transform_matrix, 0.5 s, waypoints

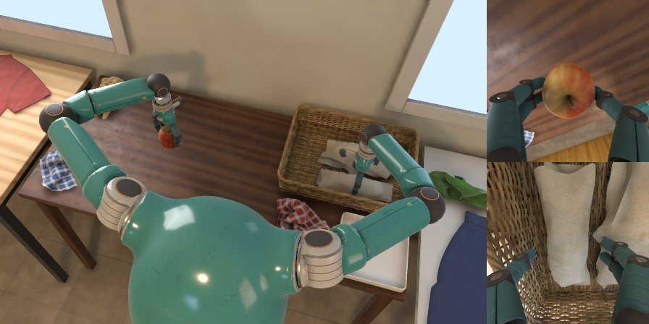R 525 -335 836, 0 -1 -100, 100 2 0, 100, tips 0 -59 145, 12 58 147, -12 58 147. L 449 321 926, 0 0 -100, -53 -85 1, 66, tips 0 43 145, 12 -40 147, -12 -39 146. Base. Camera -362 -167 2050, 56 15 -81, 28 -96 2
right matrix: -0.015 1.000 -0.001 0.525 1.000 0.015 -0.007 -0.335 -0.007 -0.001 -1.000 0.836; gripper: 0.100; thumb: 0.000 -0.059 0.145; index: 0.012 0.058 0.147; middle: -0.012 0.058 0.147
left matrix: 0.845 -0.535 -0.002 0.449 -0.535 -0.845 -0.004 0.321 0.000 0.005 -1.000 0.926; gripper: 0.066; thumb: 0.000 0.043 0.145; index: 0.012 -0.040 0.147; middle: -0.012 -0.039 0.146
base: 0.000 0.000 0.000

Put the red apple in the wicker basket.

right matrix: 0.002 0.997 0.080 0.558 1.000 -0.001 -0.009 -0.330 -0.009 0.080 -0.997 0.880
left matrix: 0.845 -0.535 -0.002 0.448 -0.535 -0.845 -0.005 0.321 0.001 0.005 -1.000 0.926; gripper: 0.051; thumb: 0.000 0.034 0.144; index: 0.012 -0.034 0.146; middle: -0.012 -0.030 0.145
